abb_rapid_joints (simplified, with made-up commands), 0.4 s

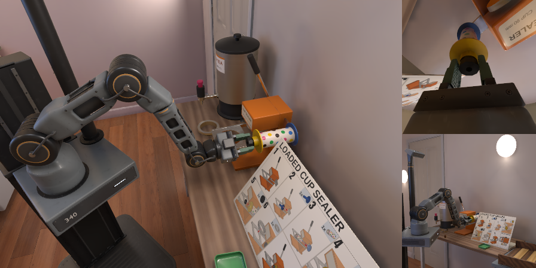R joints -53 56 104 -2 -70 -149, 423 498 990, 57 82 0, -71 49 51, 37. Torso joints 584. Base. Camera 783 -74 1585, -55 54 -63, 73 68 -6
MoveAbsJ [-53.3,56.0,104.0,-2.1,-70.2,-148.6], v10, fine, tool0;
g_MoveTo 36.9;
Set_torso [584.1];
Set_base [0.0,0.0,0.0];

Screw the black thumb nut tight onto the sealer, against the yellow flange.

MoveAbsJ [-53.4,55.9,104.0,-1.9,-70.0,-97.1], v10, fine, tool0;
g_MoveTo 32.7;
Set_base [-0.1,0.0,0.0];
